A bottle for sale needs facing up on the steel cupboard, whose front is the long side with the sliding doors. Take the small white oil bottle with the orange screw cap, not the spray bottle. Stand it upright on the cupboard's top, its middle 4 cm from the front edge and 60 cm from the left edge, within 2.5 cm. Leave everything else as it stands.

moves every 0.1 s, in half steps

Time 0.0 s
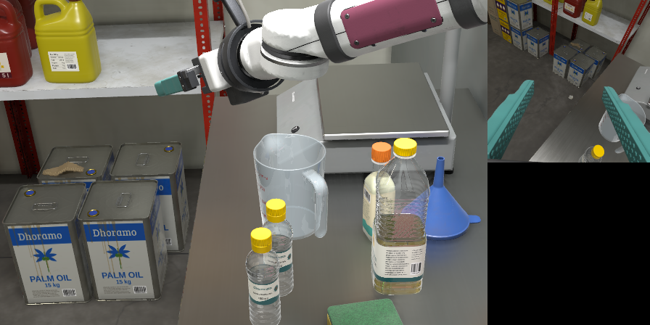C530 R480586448456544578585493552080

R500500500500500500474
R511504509
R530510521502498496500
R552518537501496494500
R572524551501494492500
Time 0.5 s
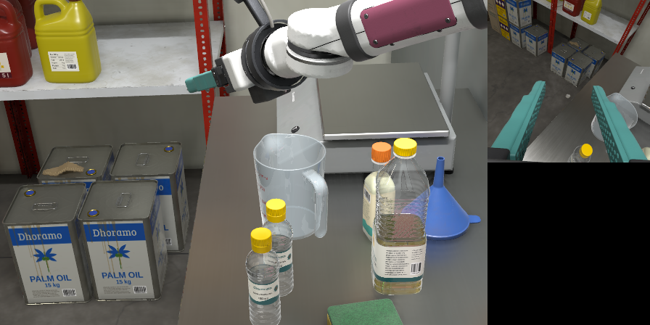C530 R488589454455545577584490554054

R583532558499496490500
R585540557497496488500
R583544558495496488500
R582548556491496489500
R580552554487496489500
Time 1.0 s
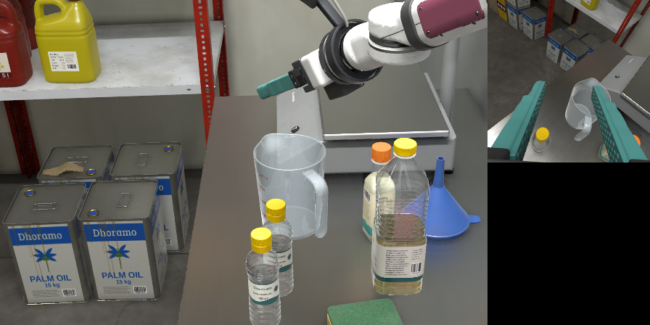C530 R509599468455553572579486559054

R580554552485494490500
R580556552483492490500
R578558552483490492500
R576560552481488492500
R574562552481486492500
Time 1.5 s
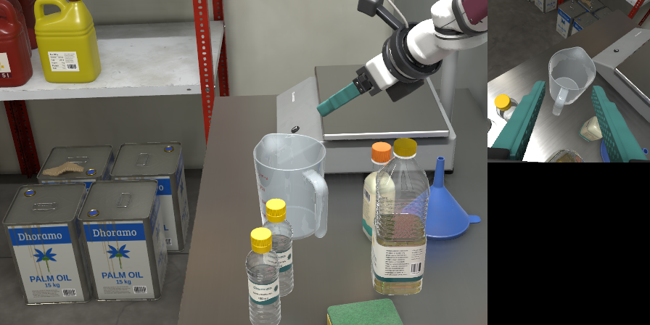C530 R528614481453566558572491569054

R572564553481484492500
R568566551481480494500
R563564548483478494500
R555560542485478492500
R542550534489482493500
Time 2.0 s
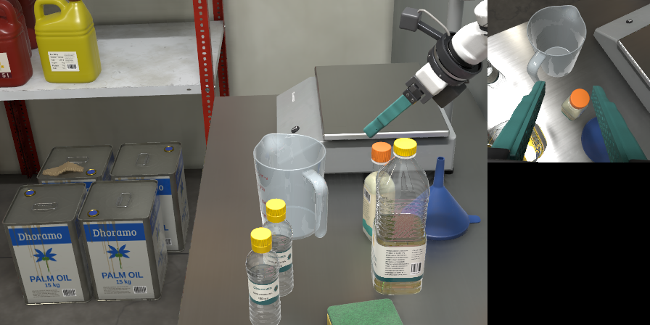C530 R545630492448577537557499582054

R531538527493486495500
R520524518498492496500
hold
hold
hold
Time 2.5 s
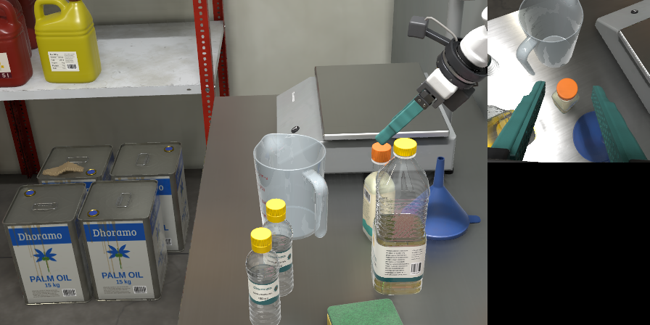C530 R548634495448579533553500585054

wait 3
R498500500
hold
hold
R500502502
R494520505
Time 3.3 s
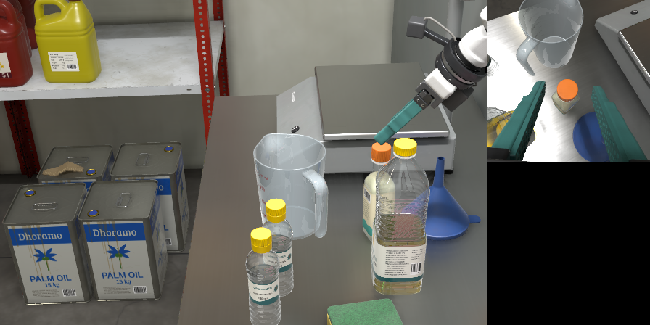C530 R548634495448579533553500585054

R488540505
R485552508500498500500
R485552510
R487544507
R490530505
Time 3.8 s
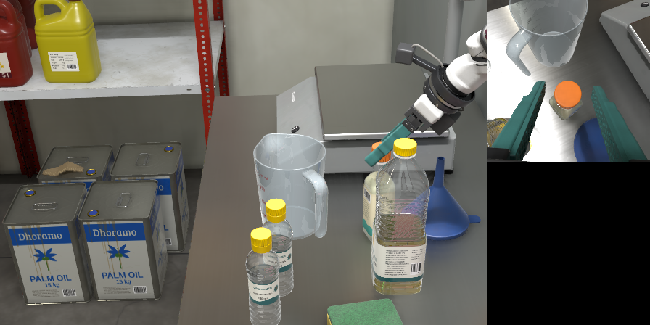C530 R545644497447579532552500585054

R496516502
hold
hold
R500500500500500500464
hold
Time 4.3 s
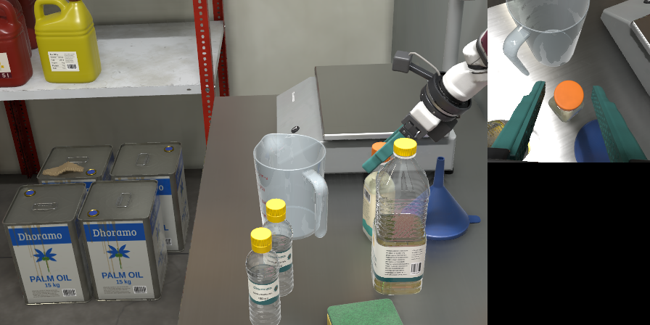C530 R544647497447579532552500585054

hold
hold
hold
hold
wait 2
R500476500
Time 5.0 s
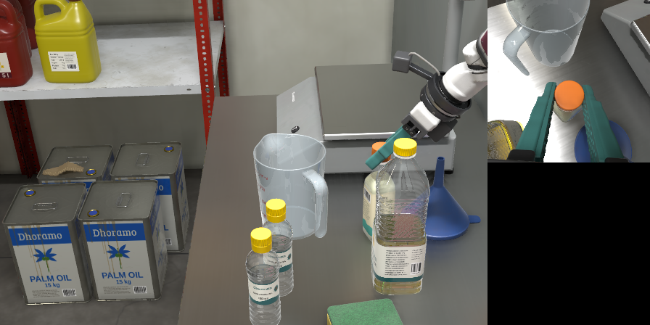C530 R544647497447579532552500585029

R498450500500502498500
R496422502
R494408503
R494408501
R492424499500500502500
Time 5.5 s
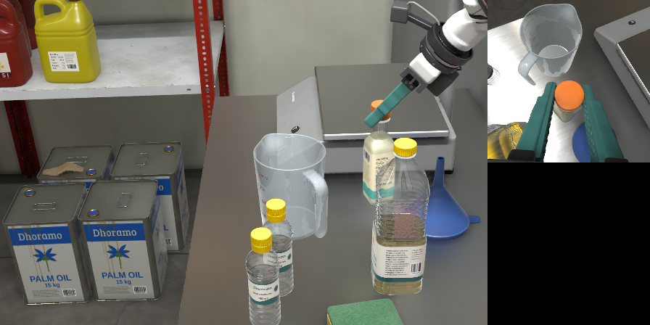C530 R543627497449579532553500585029

R492454499
R496482500
hold
hold
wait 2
R494472501
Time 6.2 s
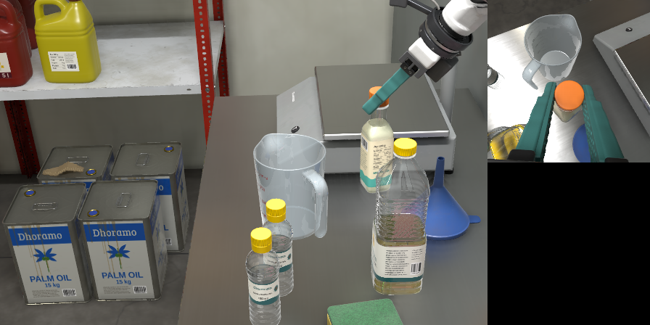C530 R542623498448579532553500585029

R484442500500502500500
R465422494
R448418485
R431424477
R418438471500502502500
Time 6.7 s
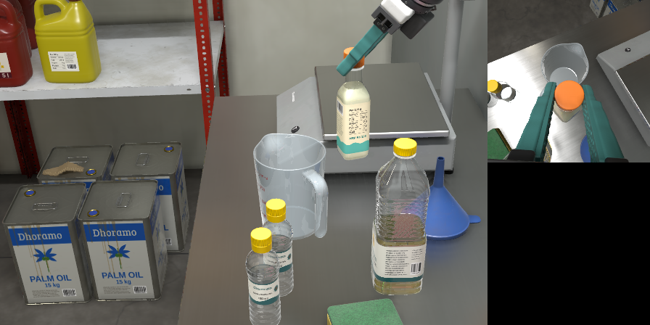C530 R532606495449579533554500584029

R408456468
R402474464500502502500
R398496465500502502500
R398516469500502500500
R403534474500502500500
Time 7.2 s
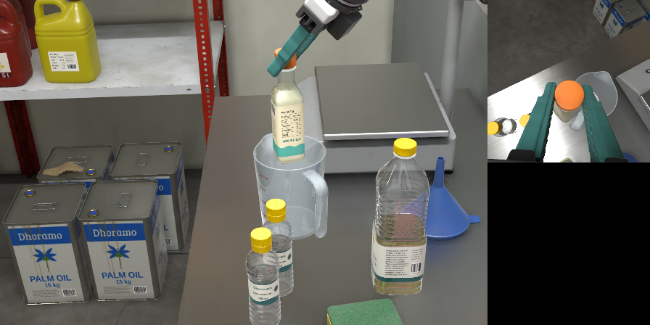C530 R504602486450579535556499583029

R408548482500502502500
R415564491500502502500
R421574498498502500500
R430582507500504500500
R437588515
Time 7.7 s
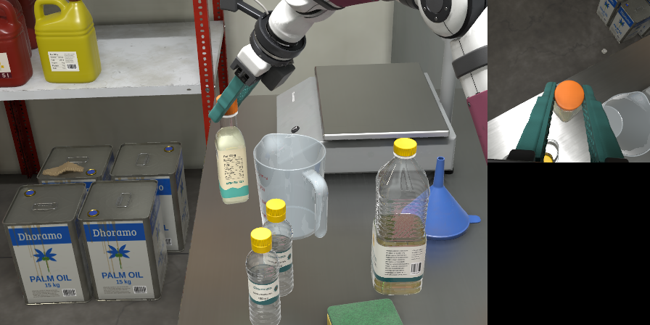C530 R485617485451579536558500581029

R448594522500502502500
R459594527
R471588527
R480578524
R492562517
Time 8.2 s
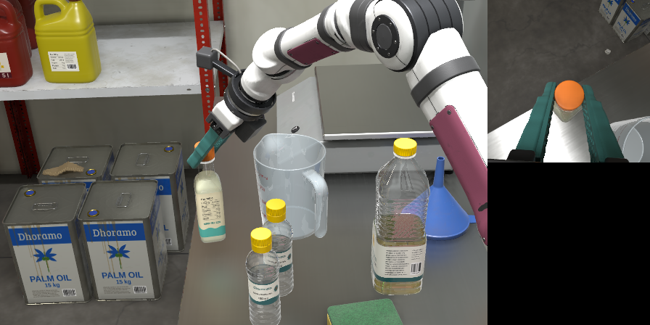C530 R475641492450579536559500581029

R501548508
R504532502
R502520500
R500510500
hold
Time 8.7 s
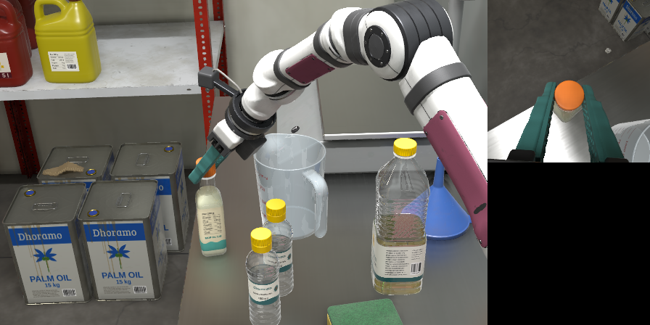C530 R475647492450579536559500581029

R502502500
hold
hold
R500502500500500498517
hold
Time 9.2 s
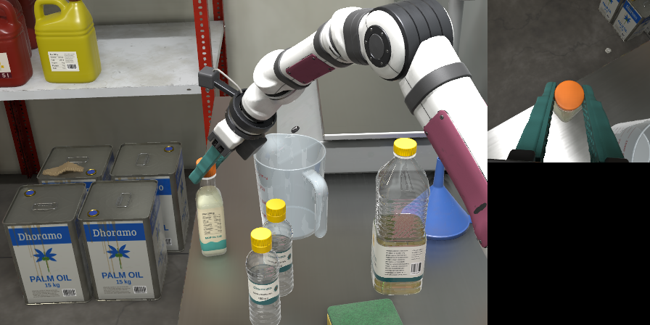C530 R475647492450579536559500581032

hold
hold
R500496500500500500508
R506478495
R513456491
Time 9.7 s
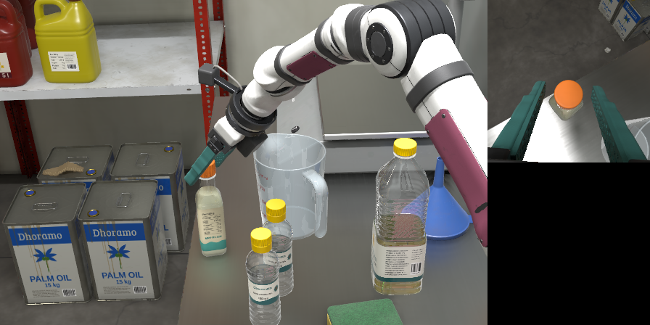C530 R476645491451579536559500581054

R521430486
R524416483
R522420484
R519436486
R511464493
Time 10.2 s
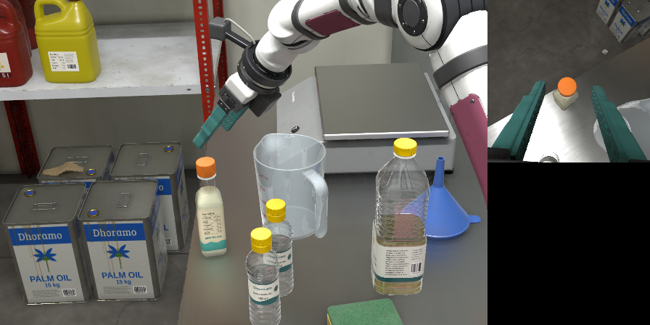C530 R481627488451579537559500581054

R504486498
hold
hold
hold
hold
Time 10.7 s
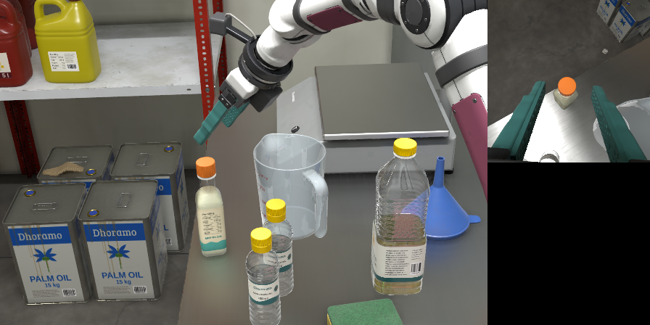C530 R481626487451579536559500581054

hold
hold
hold
hold
hold
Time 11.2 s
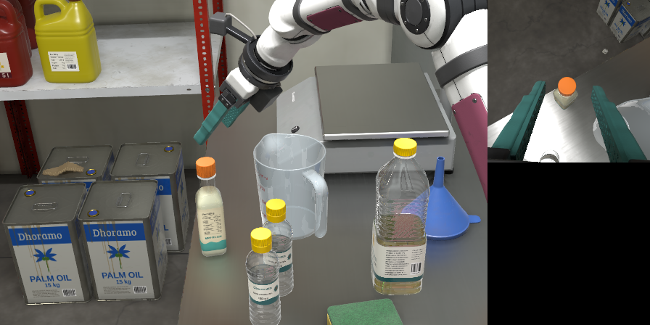C530 R481626488451579536559500581054

done
